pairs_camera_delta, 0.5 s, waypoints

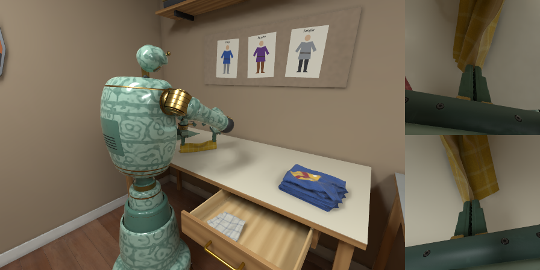R 84 38 1422, -6 88 48, -29 -47 83, 2. L -137 59 1356, -6 88 48, 30 47 -83, 2. Base. Camera 1320, -1 -96 -29

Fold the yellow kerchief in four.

R: position x=+10 y=+41 z=-25 rotation rx=+11.1 ry=-1.2 rz=+3.6 grip=-1 | L: position x=+11 y=+40 z=-25 rotation rx=+10.9 ry=-1.1 rz=+3.1 grip=-1 | base forward=+0 left=+0 turn_left=+0.0
